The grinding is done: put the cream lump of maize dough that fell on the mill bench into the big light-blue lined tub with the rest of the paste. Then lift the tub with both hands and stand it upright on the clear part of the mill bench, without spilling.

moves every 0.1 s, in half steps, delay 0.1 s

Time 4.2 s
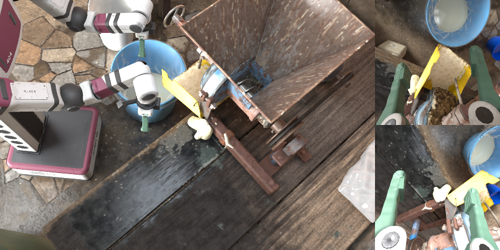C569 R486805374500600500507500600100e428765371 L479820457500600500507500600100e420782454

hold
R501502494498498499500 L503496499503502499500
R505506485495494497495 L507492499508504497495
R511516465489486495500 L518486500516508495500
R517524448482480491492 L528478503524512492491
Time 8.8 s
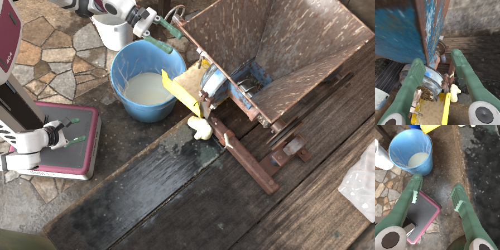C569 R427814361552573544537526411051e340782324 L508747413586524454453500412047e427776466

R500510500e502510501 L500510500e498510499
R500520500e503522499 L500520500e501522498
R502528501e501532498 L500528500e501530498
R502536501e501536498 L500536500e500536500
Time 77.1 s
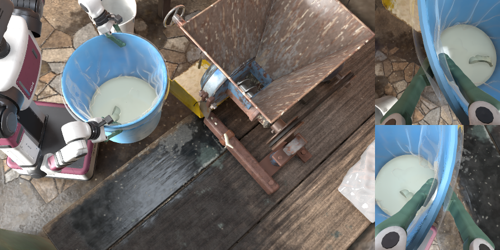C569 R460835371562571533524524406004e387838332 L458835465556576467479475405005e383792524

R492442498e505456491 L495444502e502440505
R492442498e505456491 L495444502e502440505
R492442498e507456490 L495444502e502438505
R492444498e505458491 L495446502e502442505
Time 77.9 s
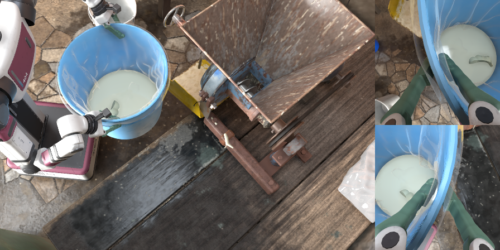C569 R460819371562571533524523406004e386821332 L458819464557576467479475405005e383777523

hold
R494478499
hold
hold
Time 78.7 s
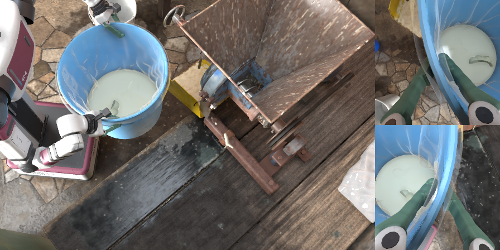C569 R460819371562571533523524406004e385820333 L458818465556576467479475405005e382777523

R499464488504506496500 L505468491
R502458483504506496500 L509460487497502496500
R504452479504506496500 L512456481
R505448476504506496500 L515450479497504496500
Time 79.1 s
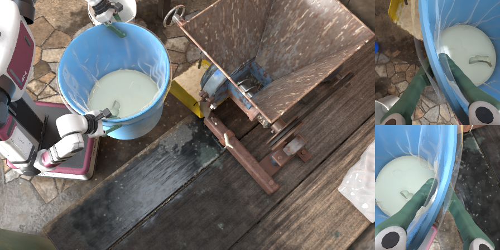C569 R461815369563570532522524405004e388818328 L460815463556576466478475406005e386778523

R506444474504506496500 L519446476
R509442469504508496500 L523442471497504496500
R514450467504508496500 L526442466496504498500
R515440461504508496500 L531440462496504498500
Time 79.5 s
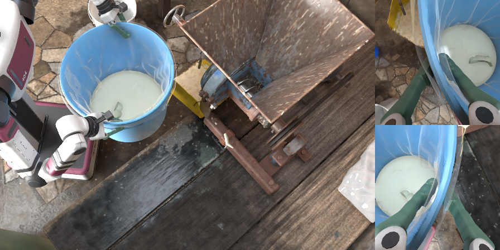C569 R464807364564570531519524405004e397811317 L466808457555576465475475406005e396782519

R518444455504508496500 L535438457496506496500
R520446452504508496500 L535440453496506496500
R521448450504508496500 L536444451496506496500
R522448448504508496500 L535448448496506496500
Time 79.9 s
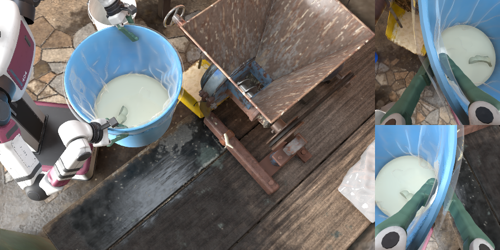C569 R470800355565570529516524404004e402799305 L474799448554576464472475407005e413789508

R523454446503508495500 L536452447
R522460444503508495500 L535456444495504497500
R522464444504508496500 L535462444495506497500
R523470442 L534466441
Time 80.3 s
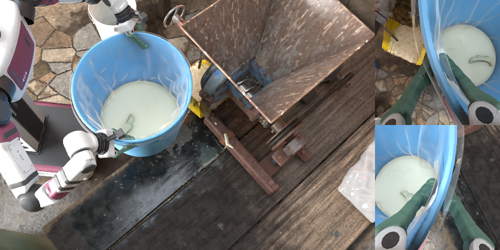C569 R476794343566570526512524404004e402788295 L484794436552576462469475408005e428793491

R524474440503506495500 L533468438496504496500
R524474438503508495500 L533470438
R524476438 L532472438496504496500
R524478440504506497500 L532474438
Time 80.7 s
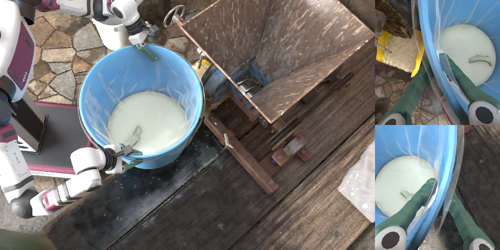C569 R484793330567570524510524403004e400782291 L494792423551576460467475409005e437794474

R522480439504506497500 L531476439496502496500
R521482441 L528476440496502496500
R519486440502506496500 L526478439496502496500
R518488442 L525480441
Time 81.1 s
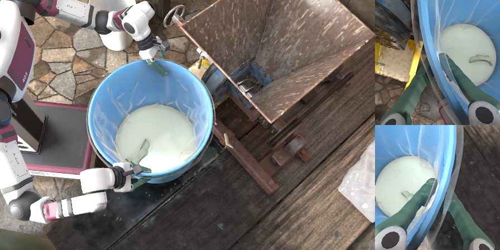C569 R491793316567570524508525403004e401779289 L503793408550576459465475410005e441792459

R519488445504506497500 L526480444496502496500
R518490446 L524482447496502496500
R516494450 L521484450
R515496456502506496500 L518486455495502497500
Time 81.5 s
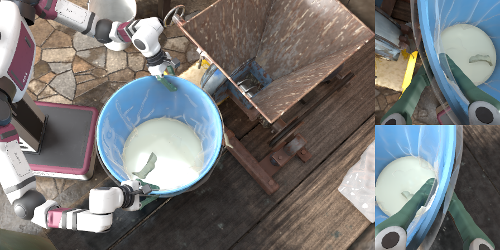C569 R498795302568570523507525403004e404778290 L512795395550576458463475410005e444788448

R513498462 L517488462
R510500467503504499500 L514492467
R510502471 L512494472496500498500
R507506477502504501500 L509496478
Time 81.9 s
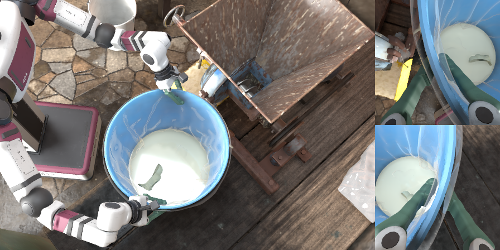C569 R504800292568570522506525403004e409777293 L518801385549577458463475411005e445784441

R506506483 L509494482496500498500
R505506487504504502500 L507496486496500500500
R503502490 L503494490
R498502495502504501500 L500494496496500500500
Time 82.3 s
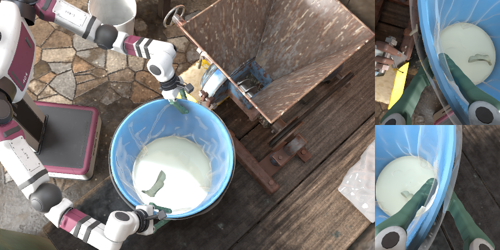C569 R509807287566572522505525403004e415776296 L522807379547578459464474410005e447778437

R496500498502504501500 L499492497
R495498502 L498488499496500498500
R492498503504502502500 L496488503
R492500503 L495488502496500498500
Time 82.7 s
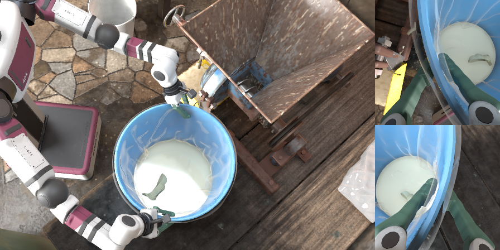C569 R511812285565573522505525403004e420774299 L524813378545579459464474410005e448775435

R491502500 L496488498
R492506498 L501496494
R491508495 L499498493
L496488496
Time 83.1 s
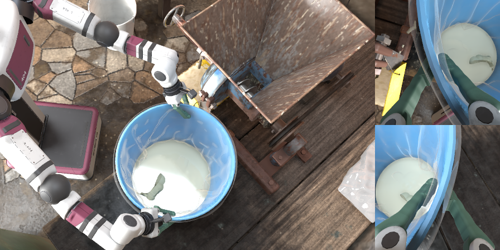C569 R511813286565573522505525403004e422773301 L525814378546579459465473410005e449772434

L496488496497500501500
L499498493
L498488495
L498498495
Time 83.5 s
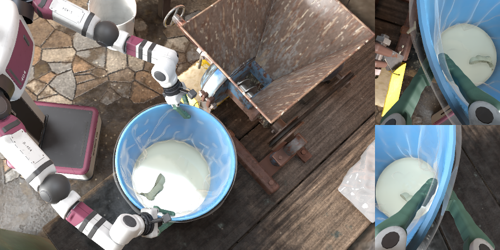C569 R511813285565573522505525403004e422773300 L525814378546579458465473410005e449771434

L497488496
L498498495
L499488497
L496488498
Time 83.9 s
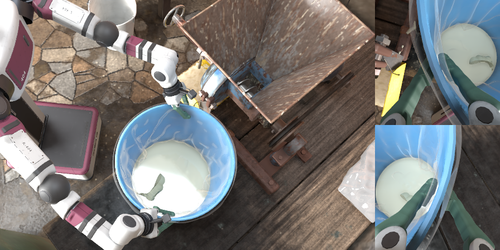C569 R511813285565573522505525403004e422773300 L524814378546579458465473410005e449772434

hold
hold
R495508497504504502540 L500498496498502499540
R494508499504504502540
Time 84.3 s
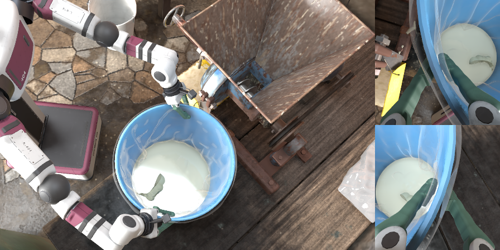C569 R511813285565573522505525403004e422773300 L524814378546579458465473410005e449772434

R494508499505504503540 L500498496
R496508498505502503539 L501500498497500501500
hold
hold
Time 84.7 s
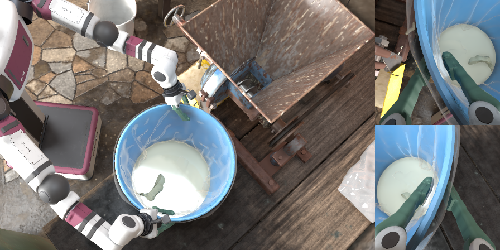C569 R510813285565573522504527404019e422773301 L524814377545578457464472411022e449771434

R499506502500500500500 L500500500
hold
hold
R496498503 L501492503
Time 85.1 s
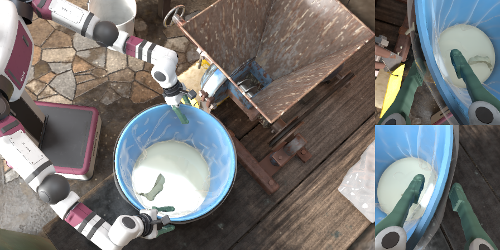C569 R510813285565573523503527404045e422773300 L524814377545578457464472411045e449771434

R492488503 L501482503
R484470501 L499468502
R475456501498498499500 L498454499
R472446502 L497444501
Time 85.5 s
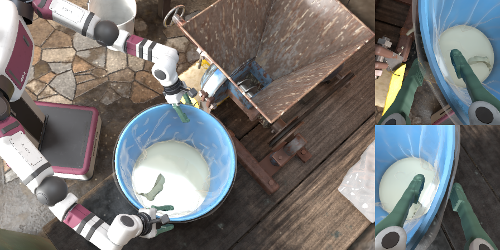C569 R509810285564573523503527404045e420774298 L525811378545578457464472411045e449771435

R474442503498498499500 L497438501502500501500
R473440500 L497440505
R471440494500498500500 L495440509
R466446483500498500500 L485446517
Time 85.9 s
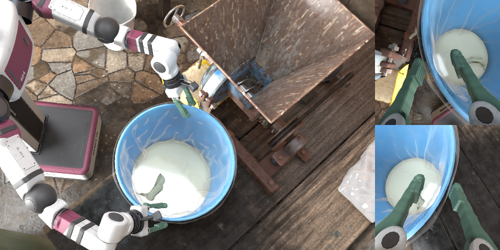C569 R503798285565573522504525403045e413772293 L524798378545579458465473411045e451767435

R461452471 L476452526
R458460463 L470462532
R458468459 L469470534
R470478467 L476480526
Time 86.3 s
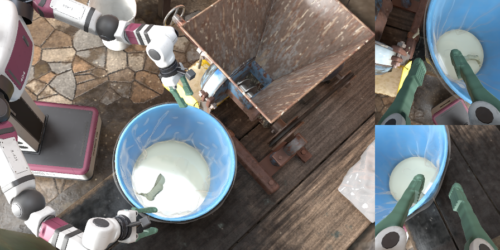C569 R495787280565573522505525403045e407767287 L519787383546579458465473411045e451770439

R481486479 L485488517
R491494491 L494496508
hold
hold
